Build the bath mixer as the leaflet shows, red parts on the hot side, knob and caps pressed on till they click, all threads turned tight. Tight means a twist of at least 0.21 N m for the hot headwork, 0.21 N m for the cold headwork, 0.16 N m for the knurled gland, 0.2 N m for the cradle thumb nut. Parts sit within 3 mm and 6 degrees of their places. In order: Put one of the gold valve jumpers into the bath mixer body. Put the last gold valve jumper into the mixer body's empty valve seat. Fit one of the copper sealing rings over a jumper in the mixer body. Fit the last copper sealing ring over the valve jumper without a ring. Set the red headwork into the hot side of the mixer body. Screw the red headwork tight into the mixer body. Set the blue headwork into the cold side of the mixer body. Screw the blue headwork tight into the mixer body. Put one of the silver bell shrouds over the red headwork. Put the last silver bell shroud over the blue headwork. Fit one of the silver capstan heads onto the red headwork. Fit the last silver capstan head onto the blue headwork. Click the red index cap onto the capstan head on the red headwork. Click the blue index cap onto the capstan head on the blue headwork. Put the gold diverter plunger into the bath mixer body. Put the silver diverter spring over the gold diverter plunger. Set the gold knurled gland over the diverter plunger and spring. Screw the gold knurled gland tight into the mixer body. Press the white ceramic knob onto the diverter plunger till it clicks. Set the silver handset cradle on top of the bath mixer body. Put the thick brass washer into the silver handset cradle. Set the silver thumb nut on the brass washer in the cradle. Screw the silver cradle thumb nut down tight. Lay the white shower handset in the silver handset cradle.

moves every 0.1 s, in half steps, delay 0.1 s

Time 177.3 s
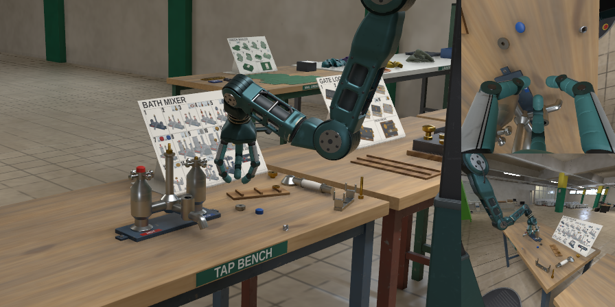C513 R508618685498600499491499400031t500477652i520512653m479512652e562580637

R550570563501510497500
R548570564501508497500
R543564557501508497500
R539552544503508497500
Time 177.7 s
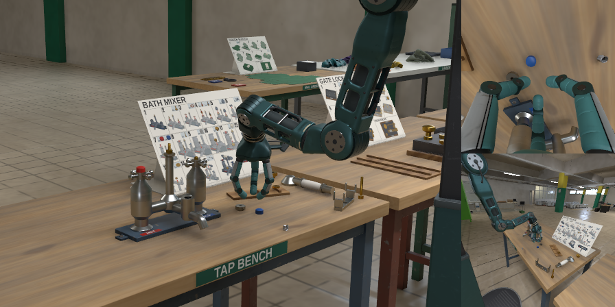C513 R519632698499600498485498401031t500476652i520512653m479512652e567580639

R526532527
R512514511
hold
hold
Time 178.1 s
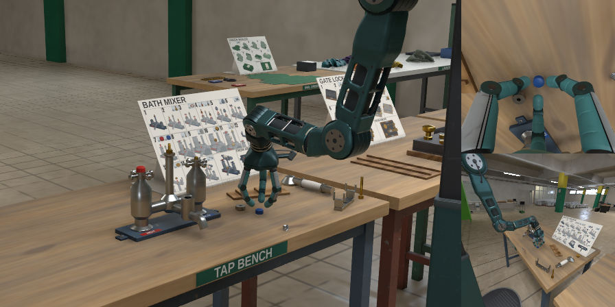C513 R524638703500600500482500402031t500476652i520512653m479512652e568580640

R499510496i499499500m501499500
R499522496i499500500m501500500
R499528496
R499524498
